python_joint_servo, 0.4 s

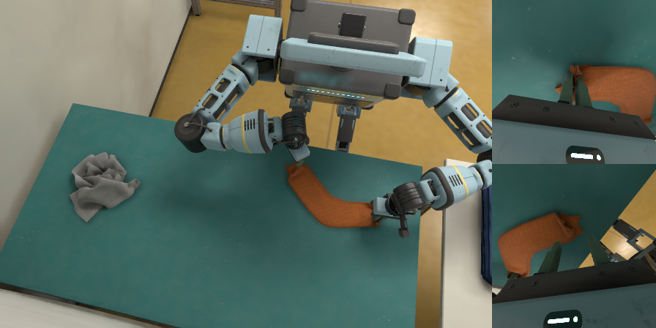R joints 109 32 -74 135 93 -99 155, 316 -88 925, -6 7 -100, -79 -61 1, 50. L joints 97 55 -75 119 80 -84 68, 445 213 835, 2 -17 -99, 10 -98 17, 7. Torso joints 378. Base. Camera 901 -79 2106, -40 -13 -91, -21 98 -4
right.servo_j([1.894, 0.551, -1.300, 2.359, 1.628, -1.721, 2.708])
right.gripper.move(0.050)
left.servo_j([1.685, 0.952, -1.313, 2.073, 1.402, -1.460, 1.187])
left.gripper.move(0.007)
torso.move(0.378)
base.move(0.000, 0.000, 0.000)

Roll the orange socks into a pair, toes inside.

right.servo_j([1.885, 0.552, -1.298, 2.341, 1.624, -1.699, 2.604])
left.servo_j([1.699, 0.939, -1.304, 2.064, 1.408, -1.464, 1.195])
